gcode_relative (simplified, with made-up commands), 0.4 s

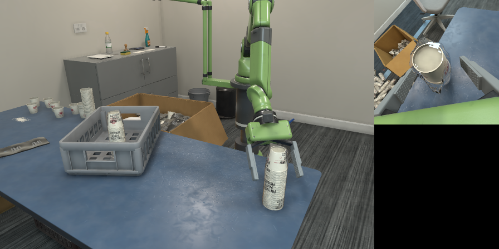R 501 280 96, 56 45 -69, 63 -78 0, 104. Camera 1134 443 491, -76 -52 -38, -55 83 -3

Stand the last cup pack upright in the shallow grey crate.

G91 G1 X0.0 Y0.1 Z-0.3 A0.0 B0.0 C0.0 S63.7
